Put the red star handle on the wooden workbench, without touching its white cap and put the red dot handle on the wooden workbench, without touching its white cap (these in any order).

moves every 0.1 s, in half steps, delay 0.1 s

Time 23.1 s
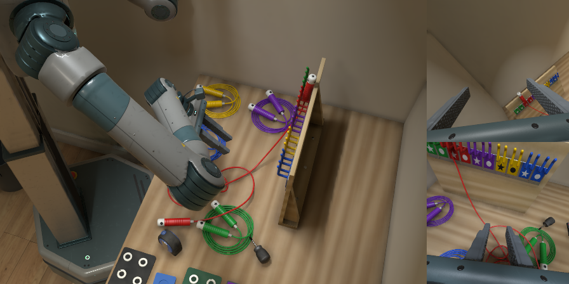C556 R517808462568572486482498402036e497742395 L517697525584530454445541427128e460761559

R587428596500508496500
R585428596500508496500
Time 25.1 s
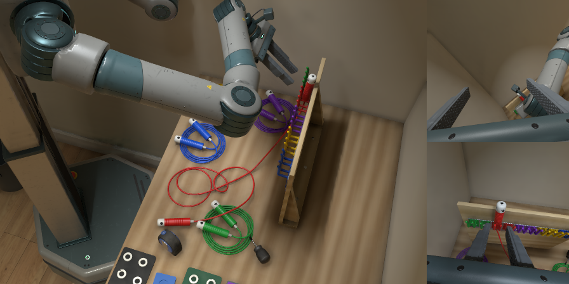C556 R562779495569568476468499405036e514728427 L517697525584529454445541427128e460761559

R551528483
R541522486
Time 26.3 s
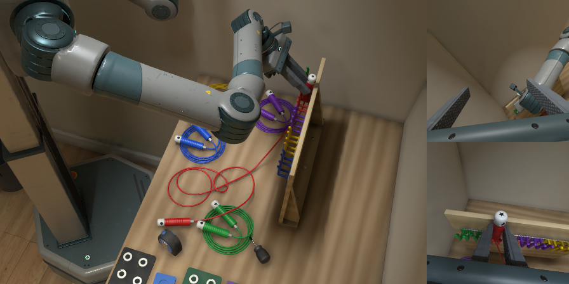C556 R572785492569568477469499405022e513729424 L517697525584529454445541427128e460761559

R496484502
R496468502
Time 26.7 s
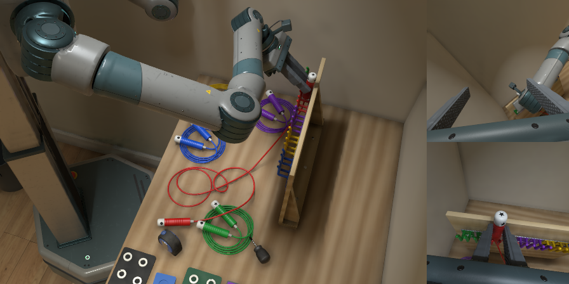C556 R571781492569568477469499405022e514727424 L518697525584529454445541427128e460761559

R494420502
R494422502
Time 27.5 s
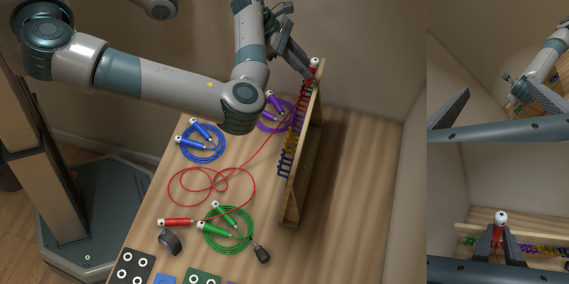C556 R571768492569568477469499405022e516720424 L518697525584530454445541427128e460761559

hold
hold
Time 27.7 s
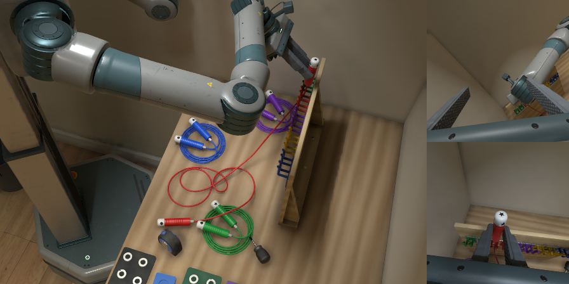C556 R571768492569568477469499405022e516720424 L518697525584530454445541427128e460761559

hold
R472496505504504496500
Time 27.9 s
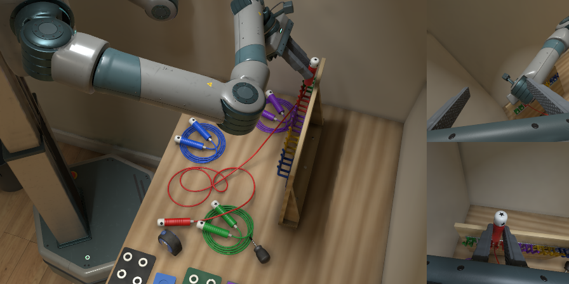C556 R571768492569568477469499405022e516720424 L517697525584529454445541427128e460761559

R446498509506508494500
R417504512512512493500
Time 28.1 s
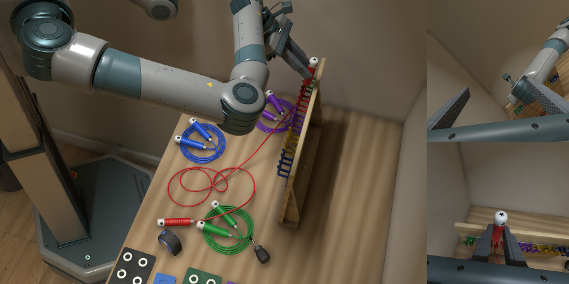C556 R568768493570568477467501405022e516721424 L518697525584530454445541427128e460761559

R405514513516518495500e497526520
R414532509522524501500e499514514
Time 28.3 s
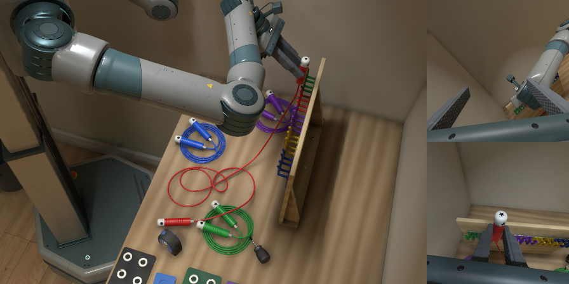C556 R561769494570567477464506407022e515723425 L517697525584529454445541427128e460761559

R434546503528528507500e500502504
R454558498535530512500e495510488
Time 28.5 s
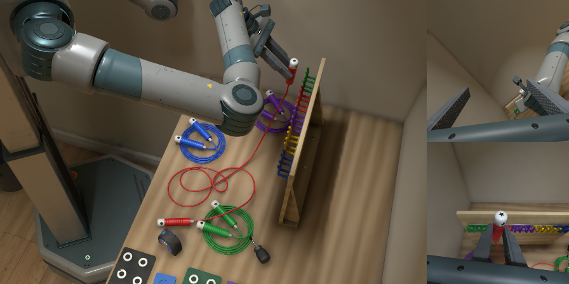C556 R555772494568569477457512410022e515723426 L517697525584529454445541427128e460761559

R464564496537530516500
R468568496539532518500
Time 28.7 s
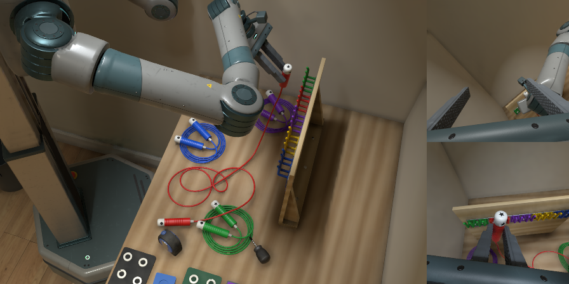C556 R552777494564574479449519416022e515725424 L517697525584529454445541427128e460761559

R470568496539532518500
R470568496539532516500
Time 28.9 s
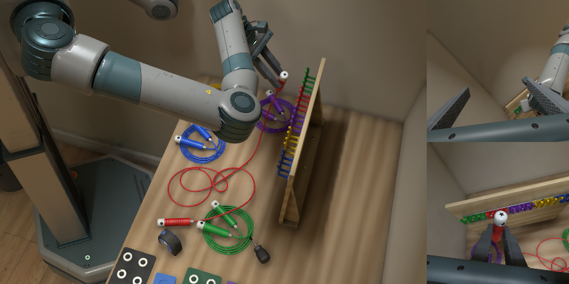C556 R550783494558579481441525423022e513729422 L518697525584530454445541427128e460761559

R470568498539530516500
R470568498539530516500
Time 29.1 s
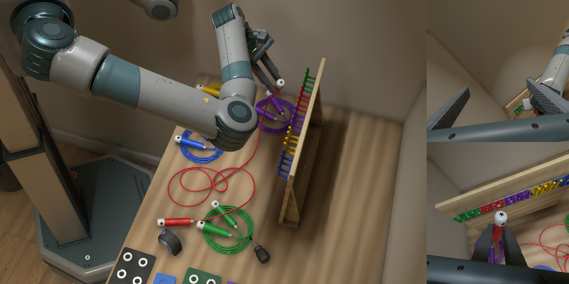C556 R548789493553584485434530431022e511733419 L517697525584530454445541427128e460761559

R470566498539530516500
R470566498539530516500
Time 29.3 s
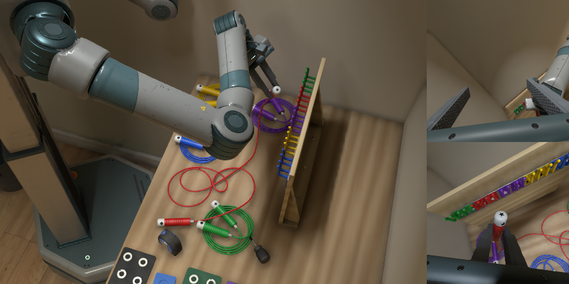C556 R546794493548587490427534441022e508737415 L517697525584529454445541427128e460761559

R470566498539530516500
R470566498539532516500
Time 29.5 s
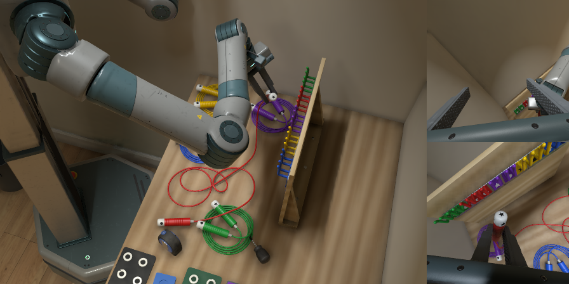C556 R544800493544590496421536451022e505741411 L517697525584530454445541427128e460761559

R472566499539532516500e451556453
R472564499539532516500
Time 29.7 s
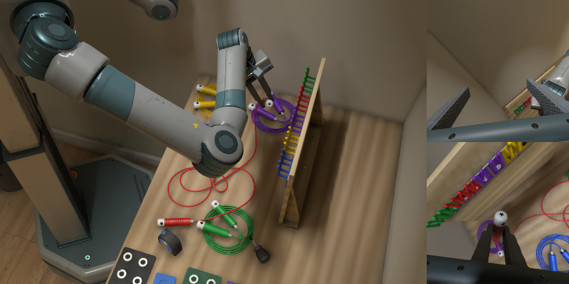C556 R542805493540592502415537462022e502745408 L517697525584530454445541427128e460761559

R472564499539530516500
R472564497539530516500
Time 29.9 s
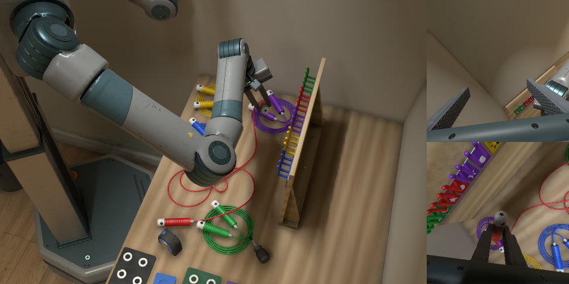C556 R540810493536593509411537473022e498749404 L517697525584529454445541427128e460761559

R474564497541530516500
R474564499539530516500
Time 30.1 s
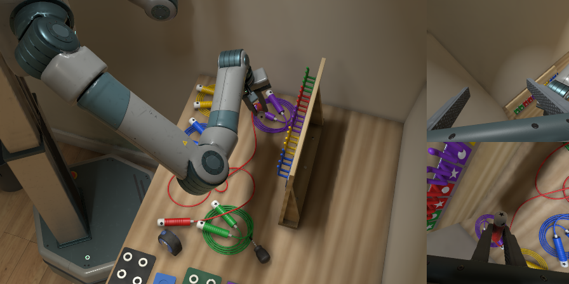C556 R538816493533593516408535485022e493752400 L517697525584529454445541427128e460761559

R474562499539532516500
R474560501539532516500
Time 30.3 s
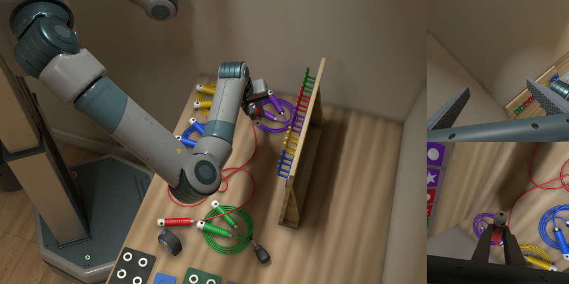C556 R536821492530592523405532496022e489755396 L517697525584529454445541427128e460761559

R474560499539532516500
R474560499539530514500
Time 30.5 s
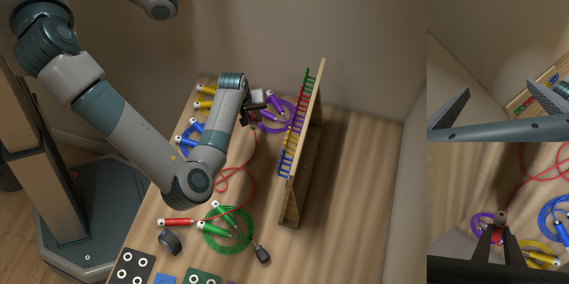C556 R534826492528591530404527508022e484758393 L517697525584530454445541427128e460761559

R476560499539530514500
R476560497539532514500
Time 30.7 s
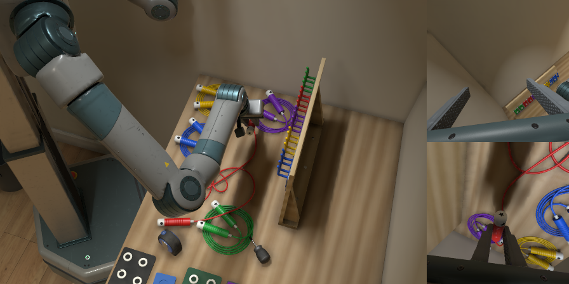C556 R532831492528588538404522519022e480761390 L517697525584530454445541427128e460761559

R476560497539532516500
R476562493539530516500
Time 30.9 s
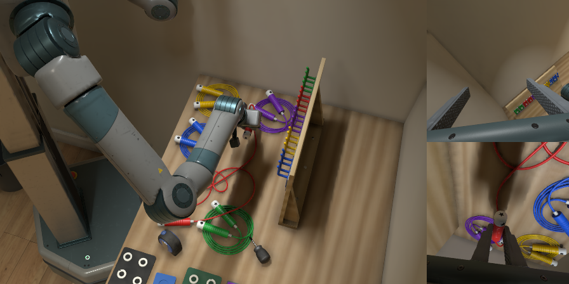C556 R531836492528585544406515529022e475764387 L517697525584530454445541427128e460761559

R477566489535528514500
R481572483529524511500
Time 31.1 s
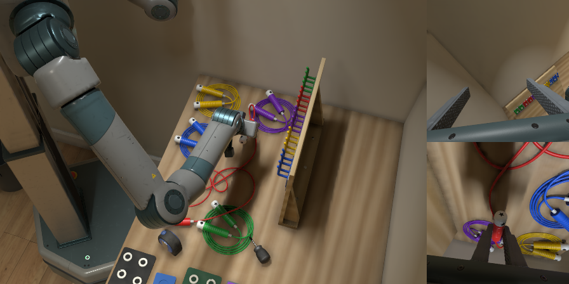C556 R529841492527582551408508537022e470766385 L517697525584530454445541427128e460761559

R483572481522520507500
R487558487514512505500
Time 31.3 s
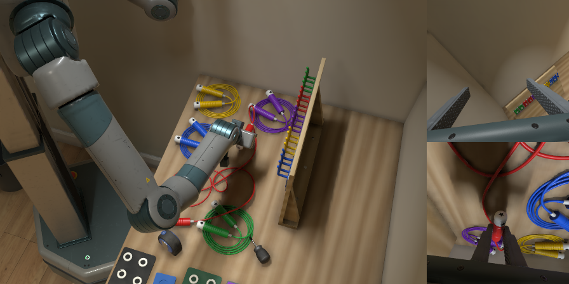C556 R528847490529578555410503543022e466769384 L517697525584530454445541427128e460761559

R492540492
hold
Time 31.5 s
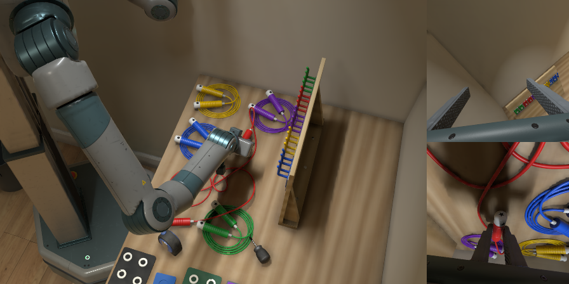C556 R527851489529577557411500545022e464770384 L517697525584530454445541427128e460761559

hold
hold
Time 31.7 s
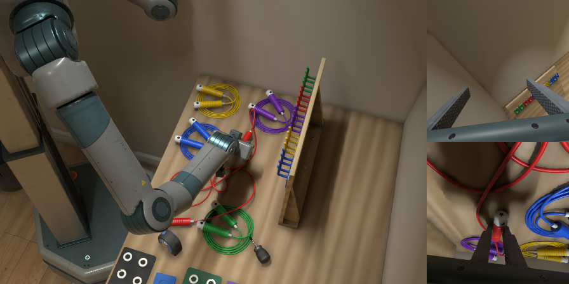C556 R527852489529577557411500546022e464770384 L518697525584530454445541427128e460761559

hold
hold
R498498500500500500514
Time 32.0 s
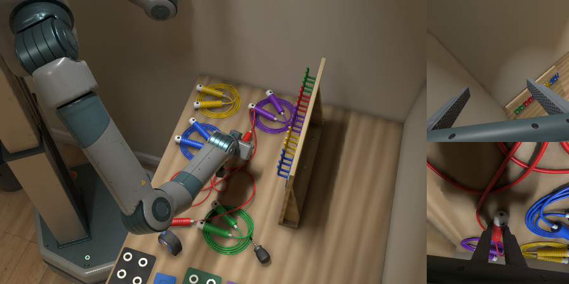C556 R527853489529577557411500546022e463770384 L517697525584530454445541427128e460761559

R498496500
hold
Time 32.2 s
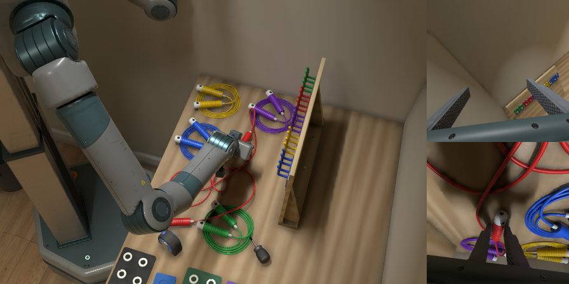C556 R527852489529577557411500546036e464770384 L517697525584529454445541427128e460761559

R498492500
R496480502
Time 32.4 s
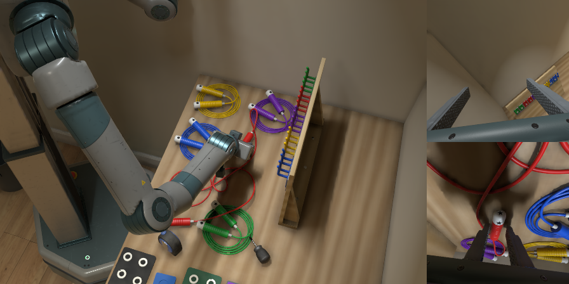C556 R527852489529577557411500546036e464770384 L517697525584529454445541427128e460761559

R496464502
R496436502
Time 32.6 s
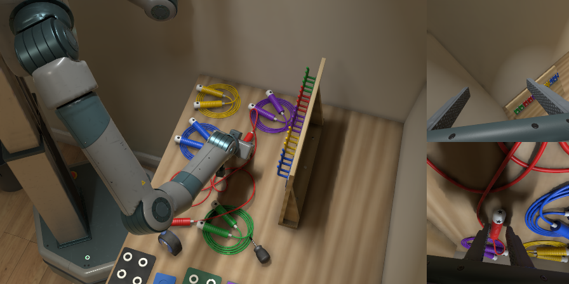C556 R527850489529577557411500546036e464769383 L518697525584529454445541427128e460761559

R494410502498500498500
R484390505492492494500
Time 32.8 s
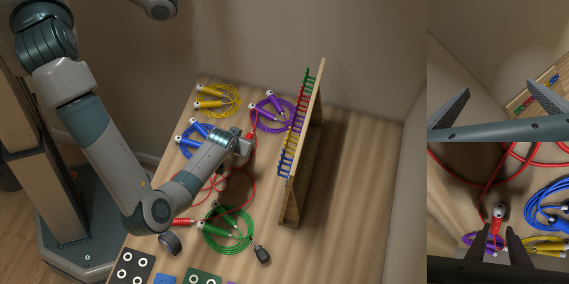C556 R527844489529577557411500546036e464768382 L518697525584529454445541427128e460761559

R474384505484486493500
R472398507479482491500
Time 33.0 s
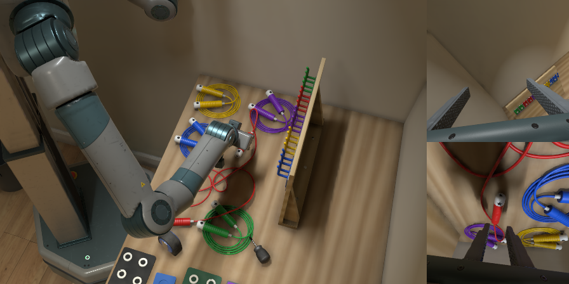C556 R525835489529578555410503543036e466765380 L517697525584529454445541427128e460761559

R474420505482482493500
R480450505488488495500
